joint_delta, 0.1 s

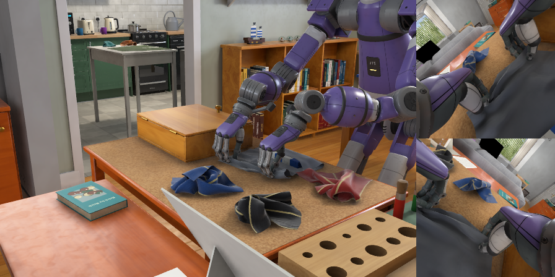R joints 62 9 -38 67 12 -61 28, 629 -65 795, 1 0 -100, 99 11 1, 16, tips 15 30 124, 21 62 125, 4 61 125, -12 61 122. L joints 54 12 -32 78 13 -64 21, 600 88 793, 1 1 -100, -99 17 -1, 0, tips 16 -50 117, 21 -57 123, 4 -58 122, -13 -61 122. Torso joints 454. Base. Camera 1370 904 1239, -53 -79 -30, -83 56 -1

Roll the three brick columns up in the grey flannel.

R493503500508498498503492t500504500i500495500m500495500r500495500 L494502500507499497502500t502491496i500511496m500503499r500503500 B500500500
